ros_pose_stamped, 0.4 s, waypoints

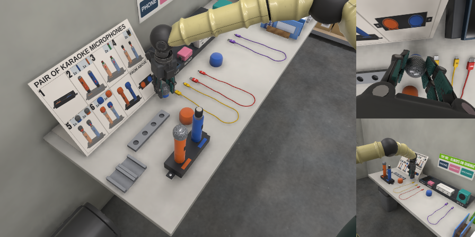R 905 56 60, 1 1 -100, -10 -100 -1, 40. Base. Camera 287 469 815, 49 -38 -79, -61 -79 1
pose: {position: {x: 0.9054, y: 0.0565, z: 0.0596}, orientation: {x: -0.999, y: 0.049, z: -0.003, w: 0.007}}
gripper: {position: 0.0399}
base: {forward: 0.0000, left: 0.0000, turn_left: 0.000}

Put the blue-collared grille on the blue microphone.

pose: {position: {x: 0.8724, y: 0.0652, z: 0.2065}, orientation: {x: -0.986, y: -0.170, z: -0.001, w: 0.002}}
gripper: {position: 0.0001}
base: {forward: -0.0001, left: 0.0000, turn_left: 0.000}
